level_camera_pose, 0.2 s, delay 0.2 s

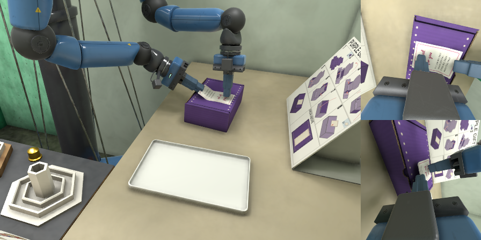R 79 391 819, 88 45 -14, 43 -89 -17, 0. L 169 392 794, 2 97 -23, -93 10 36, 0. Base. Camera 483, 2 54 84, 100 -4 0
R520598455588545486543411483000 L542598448502597477407510536000 B500500500

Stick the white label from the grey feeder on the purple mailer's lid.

L542600448502597477407510536000
